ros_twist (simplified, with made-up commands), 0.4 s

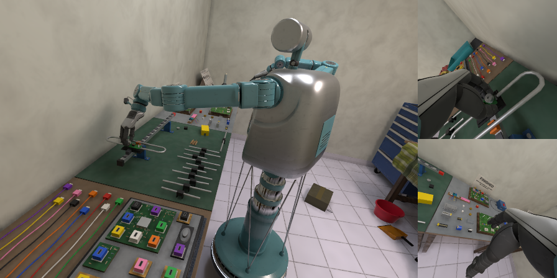R 413 -401 1085, 0 0 -100, 100 0 0, 96, tips 15 -12 123, 21 106 124, 4 106 125. L 509 497 902, 0 0 -100, 51 -86 -1, 24, tips 15 -29 124, 24 -69 127, 6 -69 126. Base. Camera -284 946 1376, 55 -71 -44, -74 -66 14

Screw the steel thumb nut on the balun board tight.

right_twist: {linear: {x: 0.000, y: 0.000, z: 0.000}, angular: {x: 0.00, y: 0.00, z: 0.00}}
right_gripper: {position: 0.096}
right_thumb: {thumb_x: 0.000, thumb_y: 0.000, thumb_z: 0.000}
right_index: {index_x: 0.000, index_y: 0.000, index_z: 0.000}
right_middle: {middle_x: 0.000, middle_y: 0.000, middle_z: 0.000}
left_twist: {linear: {x: 0.002, y: 0.064, z: 0.000}, angular: {x: 0.00, y: 0.00, z: 0.00}}
left_gripper: {position: 0.019}
left_thumb: {thumb_x: 0.000, thumb_y: 0.000, thumb_z: 0.000}
left_index: {index_x: 0.002, index_y: 0.002, index_z: -0.004}
left_middle: {middle_x: 0.000, middle_y: 0.009, middle_z: -0.003}
cmd_vel: {linear: {x: 0.000, y: 0.000}, angular: {z: -0.002}}
